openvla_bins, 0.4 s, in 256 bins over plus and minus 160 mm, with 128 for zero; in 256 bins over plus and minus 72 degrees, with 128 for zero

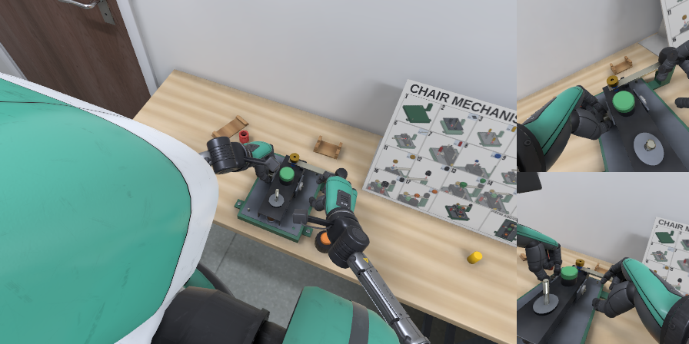R 140 45 876, -27 3 96, 38 -92 14, 20, tips 15 23 124, 15 71 125, 6 44 74, -10 40 66, -21 39 60. L 27 7 941, 25 61 75, -38 78 -50, 3, tips 15 -34 125, 16 -60 126, 7 -44 74, -10 -40 66, -21 -39 59. Base. Camera 1664, -1 -54 -84

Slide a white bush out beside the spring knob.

128 128 128 128 128 128 51 128 128 128 128 128 128 128 128 128 128 128 128 128 128 128 128 128 128 128 128 128 0 128 120 125 129 135 125 128 128 125 128 128 125 129 127 125 128 128 128
